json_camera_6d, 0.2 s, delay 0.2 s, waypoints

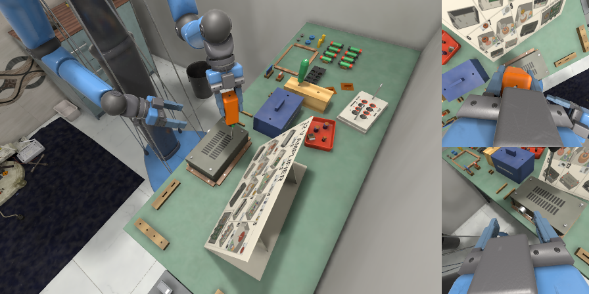R -146 -114 838, 85 10 52, 24 80 -55, 76. L 30 -115 689, 19 81 55, -96 28 -8, 46. Base. Camera 780, -9 -54 -83
{"right": {"position": [-0.146, -0.114, 0.838], "rotation": [0.476, -0.590, -0.652, 0.241, 0.801, -0.548], "gripper": 0.076}, "left": {"position": [0.030, -0.115, 0.689], "rotation": [0.217, 0.516, -0.829, -0.957, 0.280, -0.076], "gripper": 0.046}, "base": [0.000, 0.000, 0.000]}

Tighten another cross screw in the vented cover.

{"right": {"position": [-0.146, -0.113, 0.838], "rotation": [0.476, -0.592, -0.650, 0.243, 0.799, -0.550], "gripper": 0.076}, "left": {"position": [-0.026, -0.047, 0.652], "rotation": [0.190, 0.525, -0.830, -0.965, 0.257, -0.059], "gripper": 0.037}, "base": [0.000, 0.000, 0.000]}
